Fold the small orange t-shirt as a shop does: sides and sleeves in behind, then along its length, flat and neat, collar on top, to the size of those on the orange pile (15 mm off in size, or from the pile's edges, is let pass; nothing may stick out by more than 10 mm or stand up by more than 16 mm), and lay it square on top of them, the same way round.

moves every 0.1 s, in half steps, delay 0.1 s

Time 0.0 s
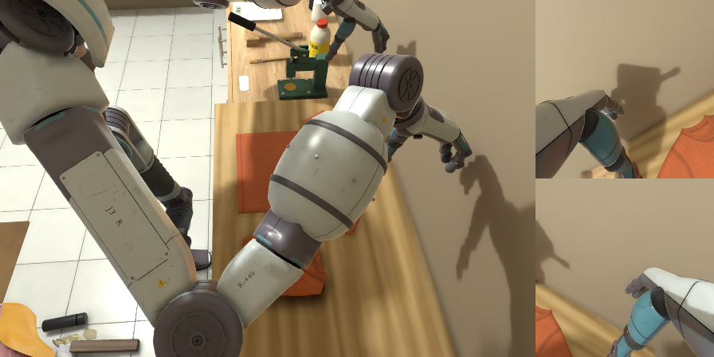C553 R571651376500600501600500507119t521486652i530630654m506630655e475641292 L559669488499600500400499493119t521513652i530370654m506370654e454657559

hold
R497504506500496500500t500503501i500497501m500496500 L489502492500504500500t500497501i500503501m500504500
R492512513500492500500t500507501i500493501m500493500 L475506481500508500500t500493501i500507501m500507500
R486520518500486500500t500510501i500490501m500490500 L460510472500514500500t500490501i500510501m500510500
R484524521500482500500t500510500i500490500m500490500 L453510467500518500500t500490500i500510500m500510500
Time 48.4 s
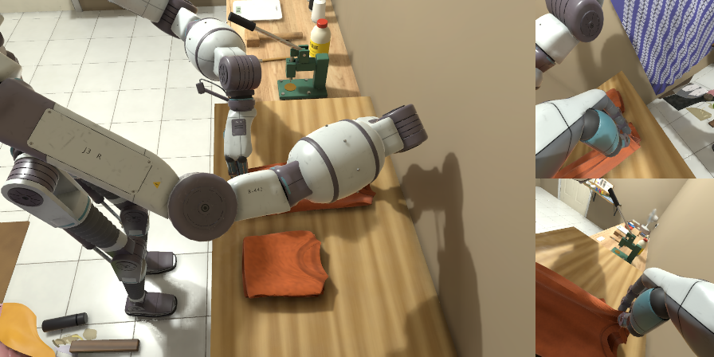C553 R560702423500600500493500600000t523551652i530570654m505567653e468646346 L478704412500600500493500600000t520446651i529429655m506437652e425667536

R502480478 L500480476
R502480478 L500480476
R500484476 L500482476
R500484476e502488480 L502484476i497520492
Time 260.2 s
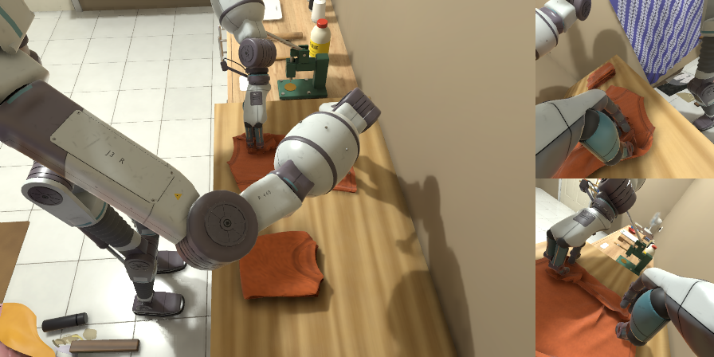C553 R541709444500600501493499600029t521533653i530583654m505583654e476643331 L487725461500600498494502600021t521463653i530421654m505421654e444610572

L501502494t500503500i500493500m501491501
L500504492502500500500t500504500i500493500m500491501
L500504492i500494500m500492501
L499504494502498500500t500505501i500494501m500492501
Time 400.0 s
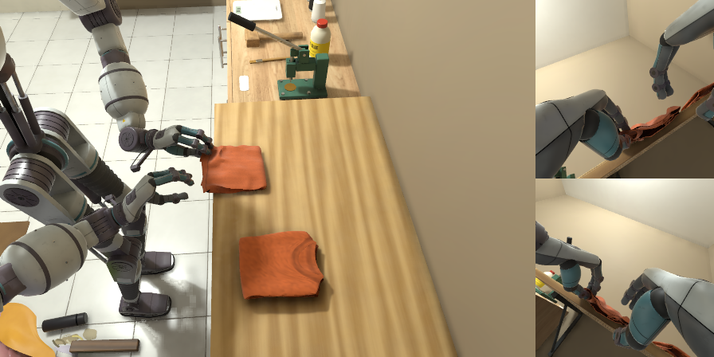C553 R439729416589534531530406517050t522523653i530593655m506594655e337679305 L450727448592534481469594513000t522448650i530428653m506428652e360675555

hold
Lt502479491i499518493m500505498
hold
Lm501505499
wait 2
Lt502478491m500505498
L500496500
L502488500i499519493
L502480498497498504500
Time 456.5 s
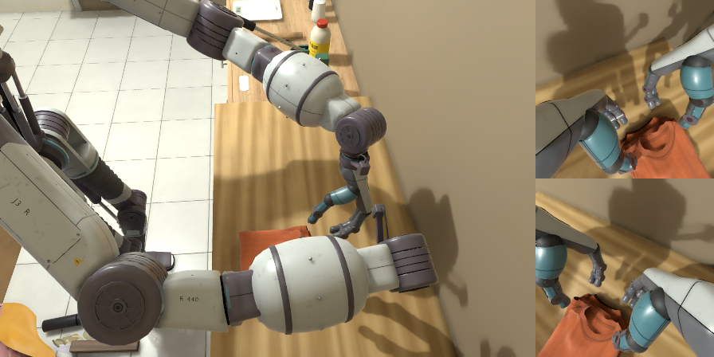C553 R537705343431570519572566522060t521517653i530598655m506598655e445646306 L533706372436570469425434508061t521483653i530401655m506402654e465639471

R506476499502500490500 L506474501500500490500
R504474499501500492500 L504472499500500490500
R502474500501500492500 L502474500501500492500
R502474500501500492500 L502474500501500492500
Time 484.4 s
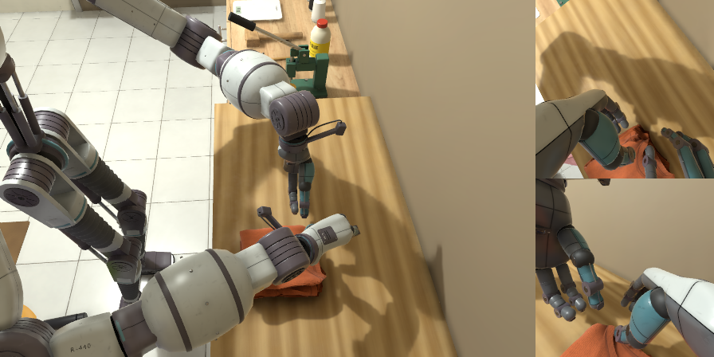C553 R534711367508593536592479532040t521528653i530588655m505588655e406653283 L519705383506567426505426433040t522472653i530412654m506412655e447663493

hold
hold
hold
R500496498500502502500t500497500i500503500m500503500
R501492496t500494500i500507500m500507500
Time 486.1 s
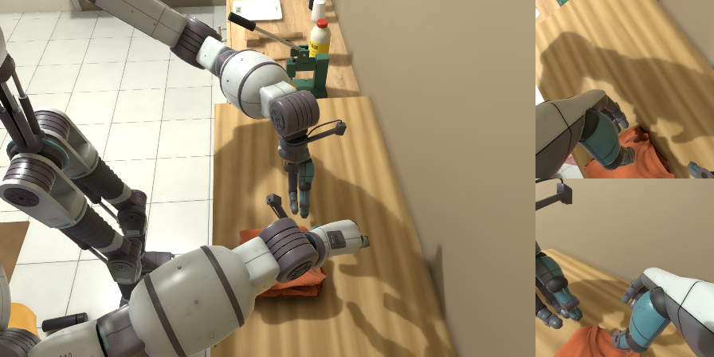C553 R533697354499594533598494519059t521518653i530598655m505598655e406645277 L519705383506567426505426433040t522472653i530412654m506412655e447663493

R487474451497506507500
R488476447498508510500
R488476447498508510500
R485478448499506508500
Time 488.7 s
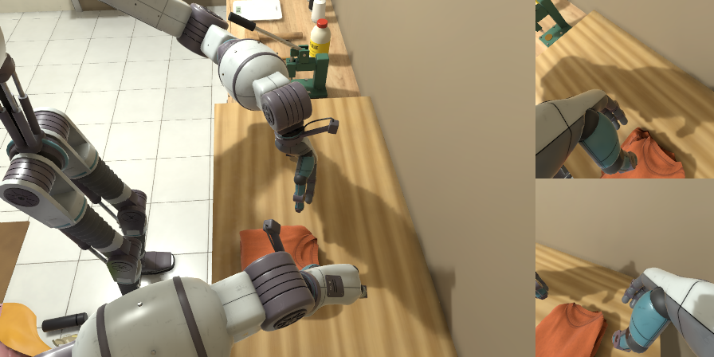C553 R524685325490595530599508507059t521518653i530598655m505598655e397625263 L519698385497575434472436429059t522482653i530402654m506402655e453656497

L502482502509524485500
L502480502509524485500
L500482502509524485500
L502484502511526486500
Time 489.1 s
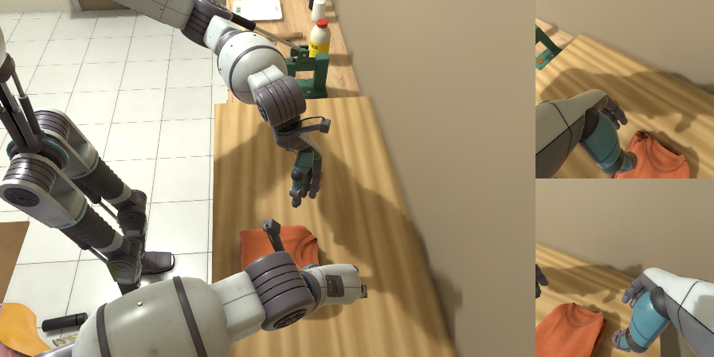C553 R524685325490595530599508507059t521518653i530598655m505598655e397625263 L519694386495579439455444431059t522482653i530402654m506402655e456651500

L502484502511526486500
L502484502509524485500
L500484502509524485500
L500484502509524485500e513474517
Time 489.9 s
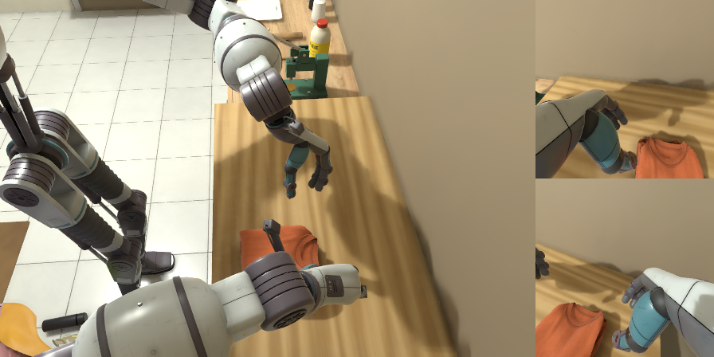C553 R524685325490595530599508507059t521518653i530598655m505598655e397625263 L519688387494589455419469450059t522482653i530402654m506402655e461641506

L500488500506522489500
L500490500506520489500
L502492502506518489500
L502494500506516489500e506480511
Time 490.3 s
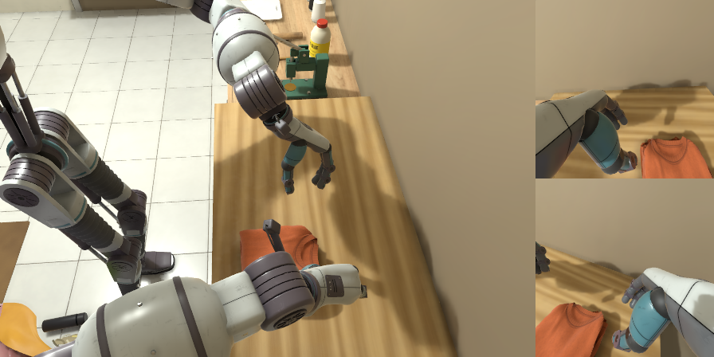C553 R524685325490595530599508507059t521518653i530598655m505598655e397625263 L519685388495592461411478460059t522482653i530402654m506402655e462638508

L500494500506514491500
L500492500506514491500
L500496502505512493500
L500496500503510494500
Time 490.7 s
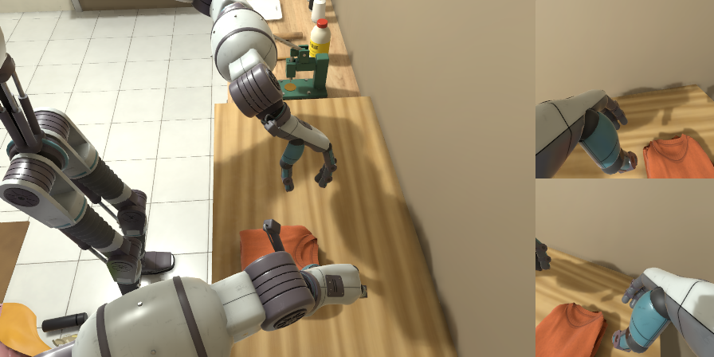C553 R524685325490595530599508507059t521518653i530598655m505598655e397625263 L520684388498594466405488472059t522482653i530402654m506402655e463634510

hold
hold
L502500500500500500500
hold
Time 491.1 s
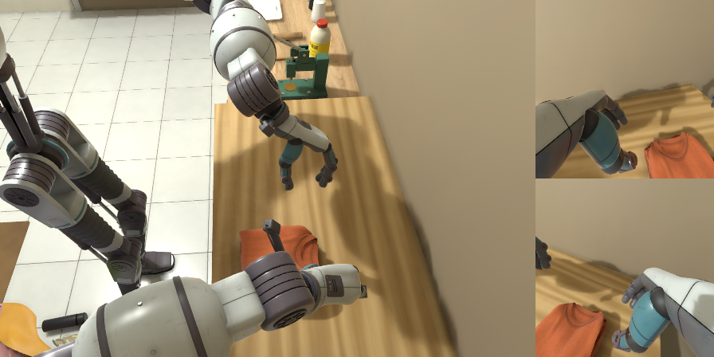C553 R524685325490595530599508507059t521518653i530598655m505598655e397625263 L520684388499595468403491476059t522482653i530402654m506402655e463633511

R500502500t500503500i500498500m500498500
R500506500502502500500t500506500i500495500m500494500
R498514500t500509500i500492500m500491500
R496520499502502500500t500511500i500490500m500490500
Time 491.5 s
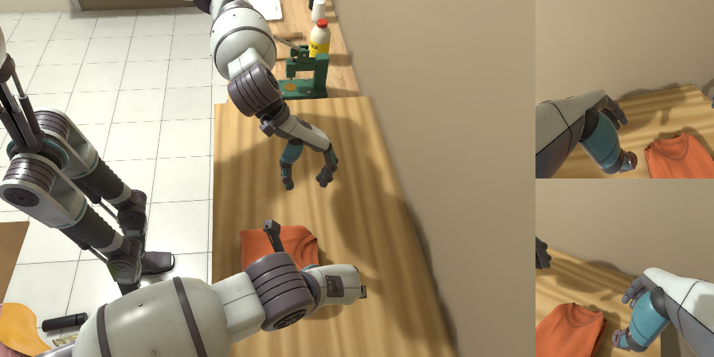C553 R524685325490595530599509506054t521521653i530596655m505595655e397625263 L520684388499595468403491476059t522482653i530402654m506402655e463633511

R496522499504502501500t500510500i500489500m500490500
R496526499504502501500t500509500i500489500m500490500
R496530499504502501500t500508500i500495500m500494500
R496534499504504501500t500502500i500495500m500495500
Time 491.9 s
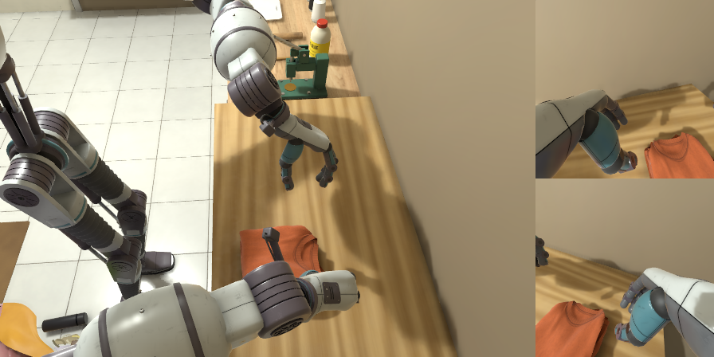C553 R524690325490594533599509505029t522533653i530583655m505582655e396627264 L520684388499595468403491476059t522482653i530402654m506402655e463633511

R496534499506504499500t500503500
R496534499506504499500t500501499i500497499m500498499e494506501
R496536499506506501500t500508498i500494498m501497499
R496534501506506499500t500499500i499500500m501500500
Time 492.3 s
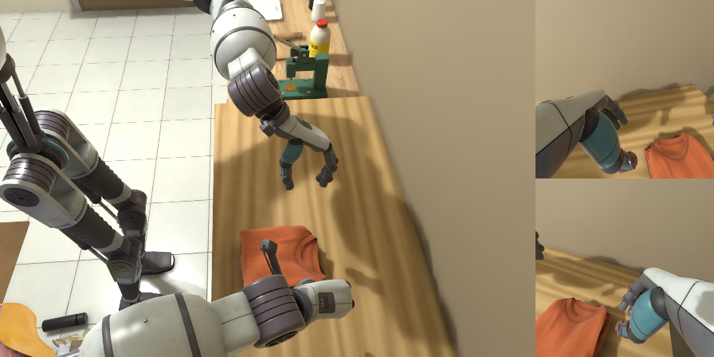C553 R523698325491592537600509503020t522537653i530578654m505577655e395629264 L520684388499595468403491476059t522482653i530402654m506402655e463633511

R495538503506504499500t500502500i500498500m500499500
R496536501504504501500t501506499i500496499m500498499
R498534502506504501500t500499501i500502501m500501501
R497532504506504499500i500504501m500502501
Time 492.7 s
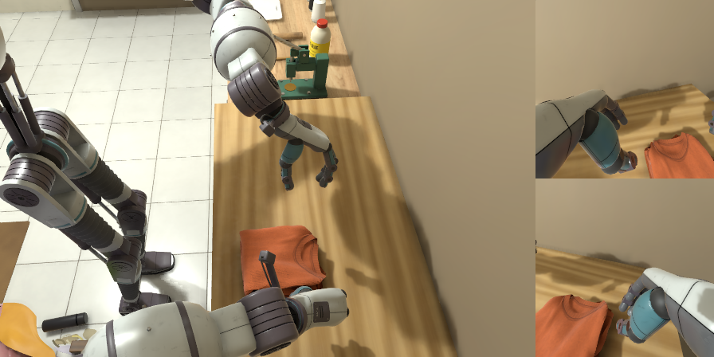C553 R522705326492591541600509499013t522541652i530574654m506576654e393632266 L520684388499595468403491476059t522482653i530402654m506402655e463633511

R496532501506506499500
R496528501
R497526504504504501500
R499524504506504501500
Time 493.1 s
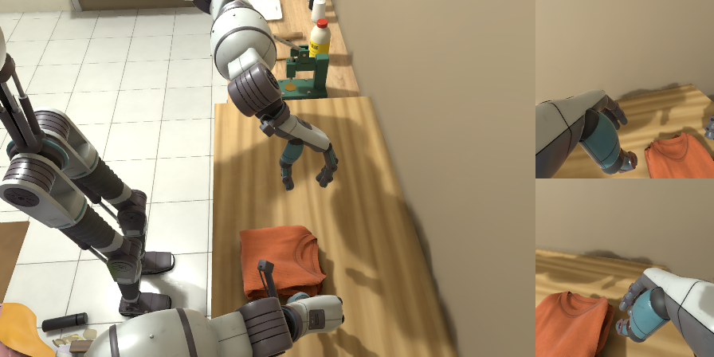C553 R521712326493589545600509496018t522539653i530578655m506578655e392636267 L520684388499595468403491476059t522482653i530402654m506402655e463633511

R499524504506504501500
R500518502504504499500
R500516502
R500512502502502500500
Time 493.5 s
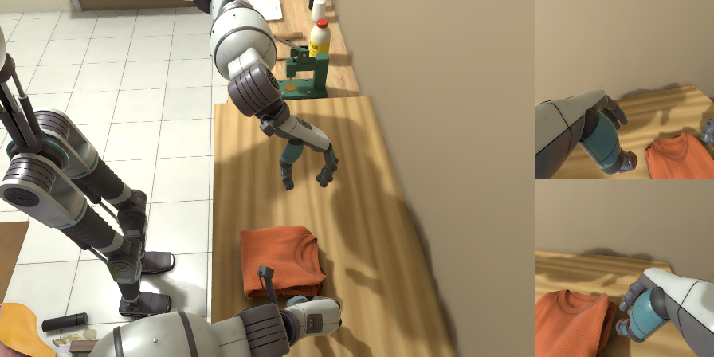C553 R521717327494587549599510494019t522539653i530578655m506578655e392639268 L520684388499595468403491476059t522482653i530402654m506402655e463633511

R500510502502502500500
hold
hold
hold
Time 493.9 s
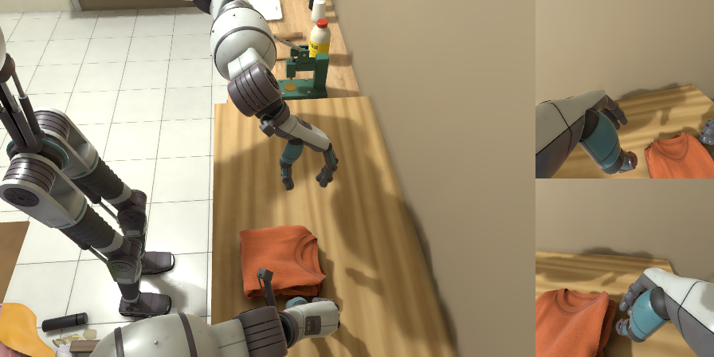C553 R521719328495587550599510493019t522539653i530578655m506578655e391640269 L520684388499595468403491476059t522482653i530402654m506402655e463633511

R500500502t500501500i500499500m500499500
R499500506
R499500508
R499498508
R500498508
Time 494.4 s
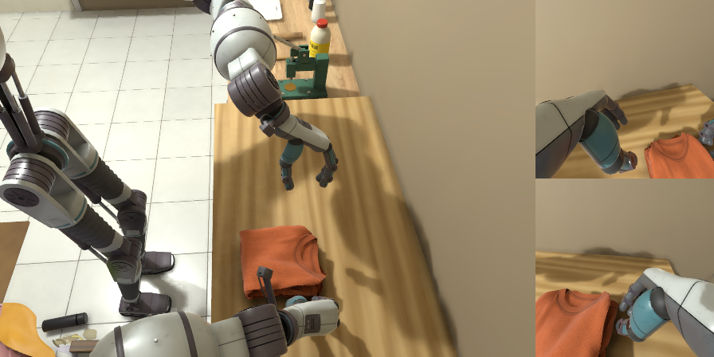C553 R521719329495587550599510493017t522539653i530577655m506577655e391640269 L520684388499595468403491476059t522482653i530402654m506402655e463633511

R500496508
R498496510
R499494508
R499494508
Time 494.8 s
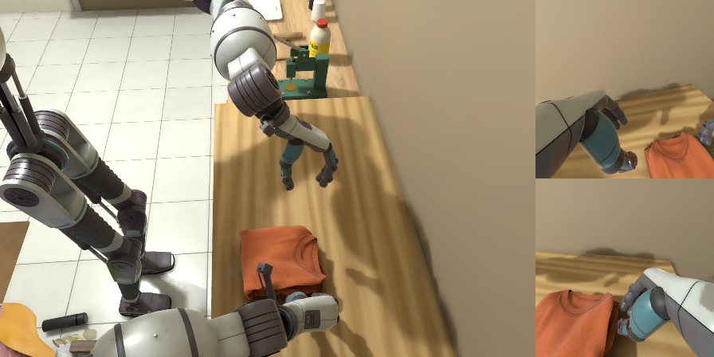C553 R521718330495587550599510493017t522539653i530577655m506577655e391641269 L520684388499595468403491476059t522482653i530402654m506402655e463633511

R500492508
R500494508
R500496510
R498496510
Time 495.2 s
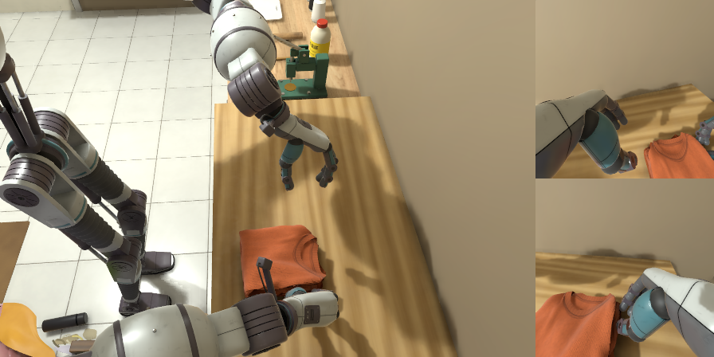C553 R521717332495587550599510493017t522539653i530577655m506577655e392640269 L520684388499595468403491476059t522482653i530402654m506402655e463633511

R498496510
R499498508t500499500
R500500508
R501500506
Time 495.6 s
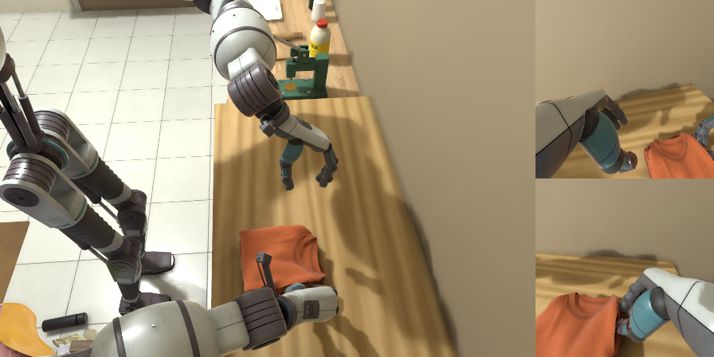C553 R521716334495587550599510493017t521539653i530577655m506577655e392641269 L520684388499595468403491476059t522482653i530402654m506402655e463633511

hold
hold
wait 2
R499500496
R500500490500498500500
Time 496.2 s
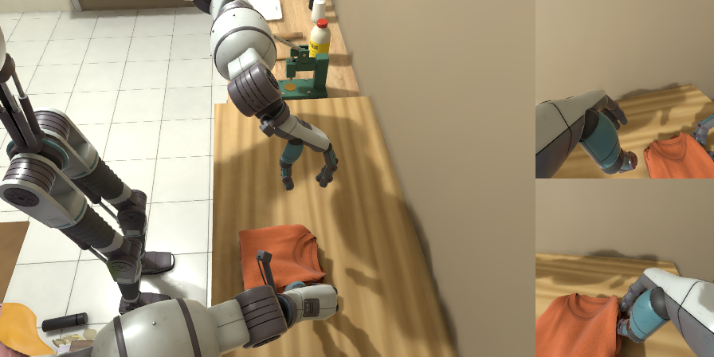C553 R521716335495587550599510493017t521539653i530577655m506577655e392641270 L520684388499595468403491476059t522482653i530402654m506402655e463633511

R503498486498498500500
R503496484498498500500
R501494482498496500500
R502492480496496499500t500499500i500502500m500502500
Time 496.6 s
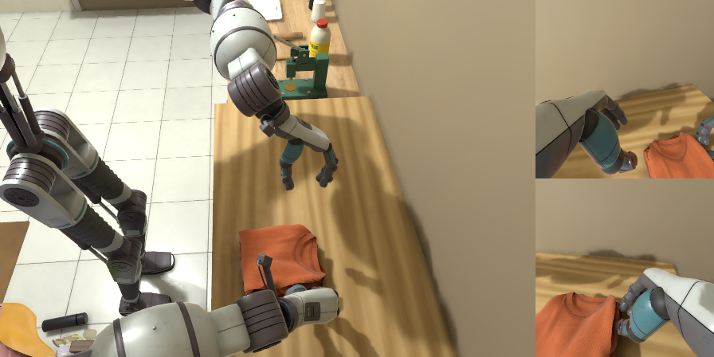C553 R521715332495587549599509494017t521539653i530577655m506577655e392640269 L520684388499595468403491476059t522482653i530402654m506402655e463633511

R502490480t500495500i500505500m500505500
R501488482496498499500t500492500i500508500m500508500
R501484482496496499500t500490500i500510500m500510500
R503480482496496499500t500489500i500511500m500511500
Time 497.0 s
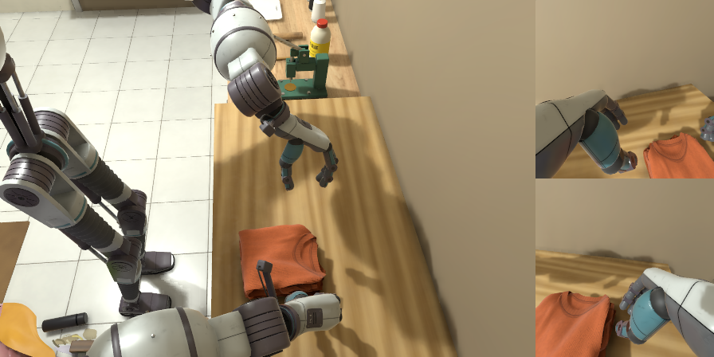C553 R521713328494588547600509496027t521534653i530582655m506582655e392637268 L520684388499595468403491476059t522482653i530402654m506402655e463633511

R503480484496496501500t500489500i500511500m500511500
R502478488496496501500t500490500i500509500m500510500
R504474489496496499500i500506500
R504470491496494499500
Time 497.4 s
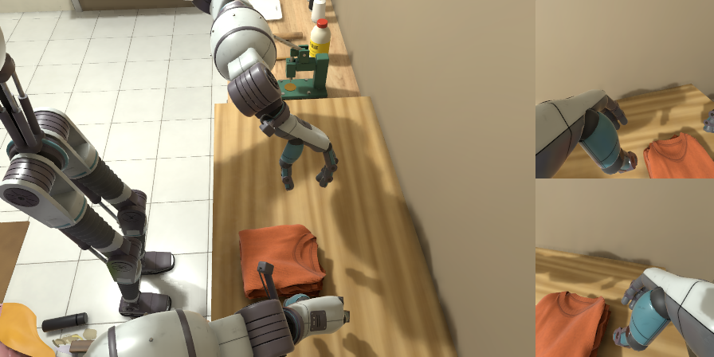C553 R521709324493590544600509499054t521521653i530595655m506596655e392634266 L520684388499595468403491476059t522482653i530402654m506402655e463633511

R503466494496494501500
R505466497496496501500
R504466499496496499500
R504464501496496499500
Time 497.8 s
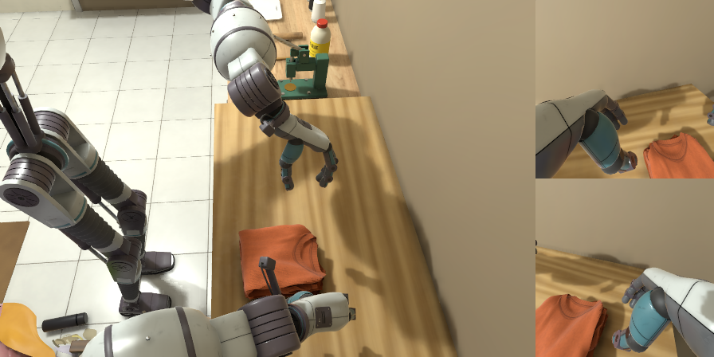C553 R522702323491591540600509502060t521518653i530598655m506599655e393630265 L520683388499595468403491476059t522482653i530402654m506402655e463633511

R504462503496496499500
R503464505496496501500
R505466507496498501500
R505466507496498499500
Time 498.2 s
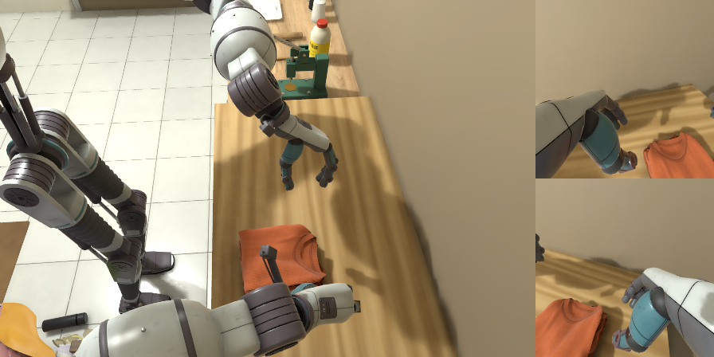C553 R523694323490592537600508505060t521518653i530598655m506599655e394627264 L520684388499595468403491476059t522482653i530402654m506402655e463633511

R505470507498496500500
R503472507498496500500
R503478505
R503482505
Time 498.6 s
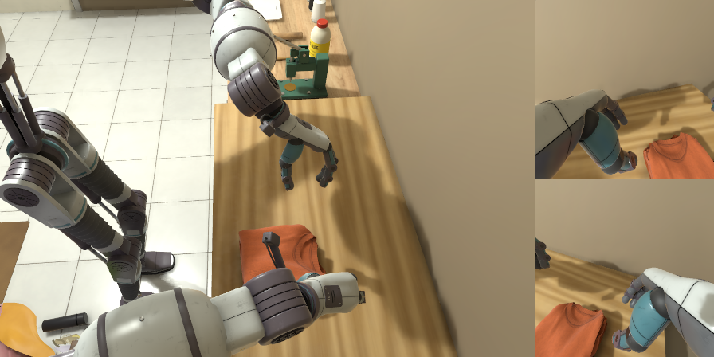C553 R524687325490593535599508507060t521518653i530598655m506599655e396625263 L520684388499595468403491476059t522482653i530402654m506402655e463633511

hold
hold
R500500500
hold
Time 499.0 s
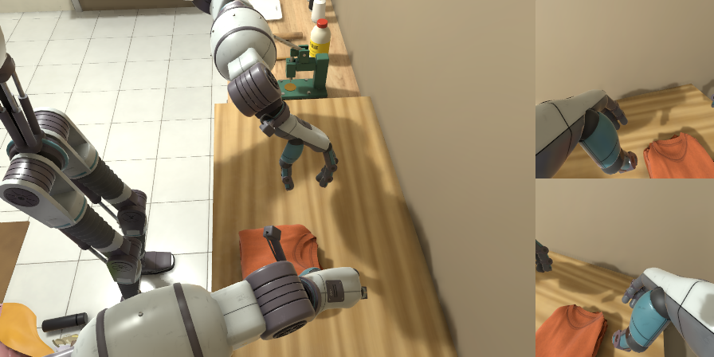C553 R524685325490593535599508507060t521518653i530598655m506599655e396625263 L520684388499595468403491476059t522482653i530402654m506402655e463633511

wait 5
R500500500498500500500
hold
hold
hold
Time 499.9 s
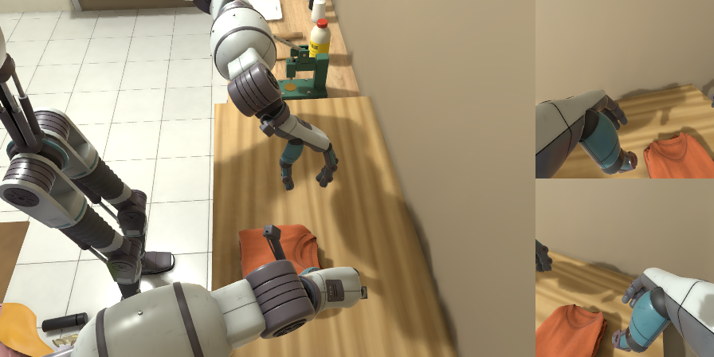C553 R524685325490594534599508507060t521518653i530598655m506599655e396625263 L520684388499595468403491476059t522482653i530402654m506402655e463633511

hold
hold
hold
hold
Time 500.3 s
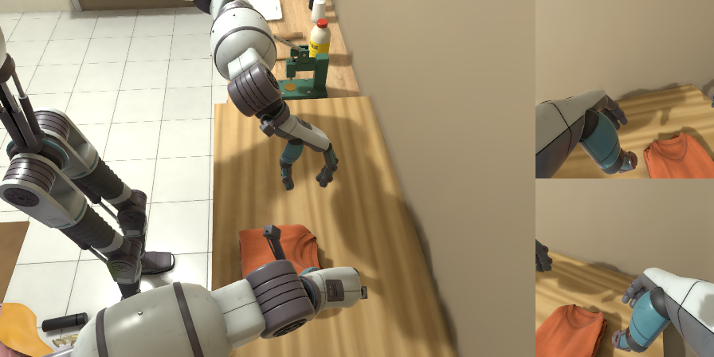C553 R524685325490594534599508507060t521518653i530598655m506599655e396625263 L520684388499595468403491476059t522482653i530402654m506402655e463633511

done
